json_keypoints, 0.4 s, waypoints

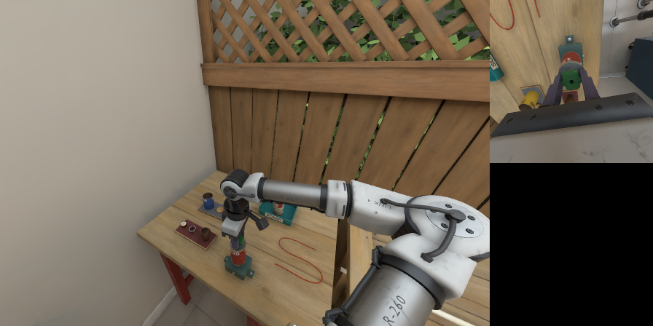R 594 52 167, 0 0 -100, -95 32 0, 34. Base. Camera 259 6 651, 86 6 -50, 7 -100 0
{"arm": {"points": [593.5, 52.4, 287.0, 619.4, 43.5, 167.0, 567.7, 60.7, 166.9]}, "base": [0.0, 0.0, 0.000]}

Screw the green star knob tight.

{"arm": {"points": [594.1, 53.4, 287.5, 601.8, 32.9, 167.4, 588.1, 75.2, 167.5]}, "base": [-0.6, -0.5, 0.001]}
